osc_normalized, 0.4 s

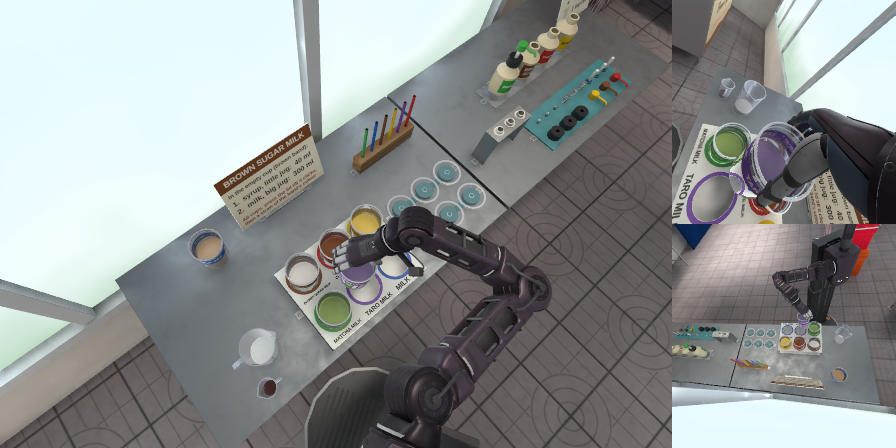R 239 -386 328, 0 0 -100, 87 50 0, 81, tips 11 -7 104, 18 97 100, 2 90 103, -13 86 101, -24 95 80. Base. Camera 220 -132 1186, 11 -36 -93, -94 -34 2

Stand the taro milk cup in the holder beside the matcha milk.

[-0.165, -0.088, -0.492, 0.000, 0.003, 0.020, -0.82, 0.000, 0.000, 0.000, 0.000, 0.000, 0.000, 0.000, 0.000, 0.000, 0.000, 0.000, 0.000, 0.000, 0.000, 0.000, 0.000, 0.000, 0.000]
